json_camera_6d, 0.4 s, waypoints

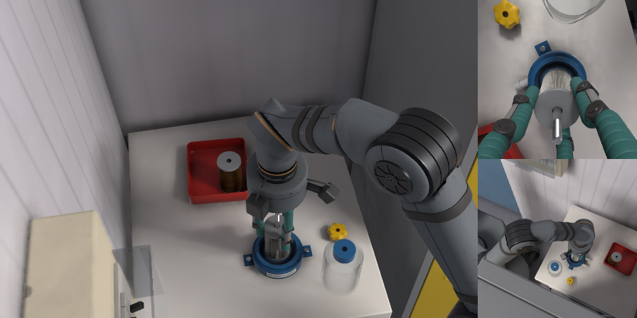R 72 134 1140, 5 61 79, 44 70 -56, 47. Camera 1089, -5 -61 -79
{"arm": {"position": [0.072, 0.134, 1.140], "rotation": [0.899, -0.375, 0.227, 0.435, 0.702, -0.564], "gripper": 0.047}}

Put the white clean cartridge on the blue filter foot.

{"arm": {"position": [0.072, 0.134, 1.141], "rotation": [0.898, -0.377, 0.227, 0.437, 0.701, -0.563], "gripper": 0.062}}
